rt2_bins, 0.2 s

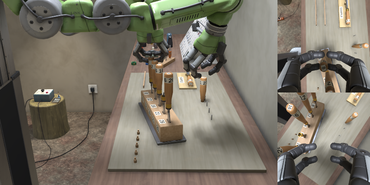R 594 -17 201, -20 28 -94, 81 58 0, 32, tips 18 -24 131, 18 24 130, -18 24 130, -18 -24 131. L 436 158 195, 2 35 -94, 100 -5 0, 3, tips 18 13 127, 18 -6 126, -18 -16 131, -18 16 131. Base. Camera 472 -993 535, -7 92 -38, 100 6 -3

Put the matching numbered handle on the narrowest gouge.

0 128 128 128 128 128 128 192 128 128 128 128 128 128 128 128 128 128 128 128 128 128 128 128 128 128 241 128 130 129 128 124 130 128 125 130 128 131 130 128 128 128
